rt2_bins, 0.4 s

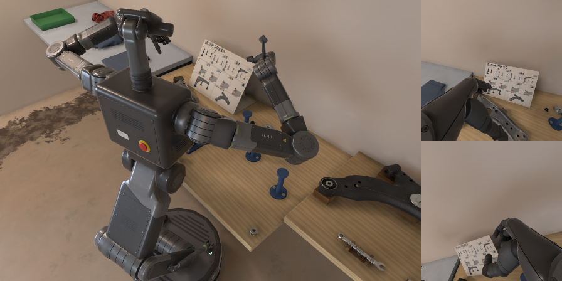R 506 -143 1214, 40 86 -33, 90 -44 -7, 25, tips 16 20 109, 16 74 111, 6 44 73, -10 40 64, -21 39 58. L 437 307 1172, 20 -54 -82, -94 -35 0, 96, tips 15 12 123, 21 -106 124, 4 -106 125, -13 -107 122, -28 -104 102. Base. Camera -573 -651 1833, 60 41 -68, 56 -83 -1

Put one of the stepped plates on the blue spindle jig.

0 151 125 57 97 134 131 176 128 118 128 128 137 127 128 128 131 128 128 131 128 127 131 128 128 128 128 128 128 0 128 128 128 128 128 128 128 128 128 128 128 128 128 128 128 128 128 128
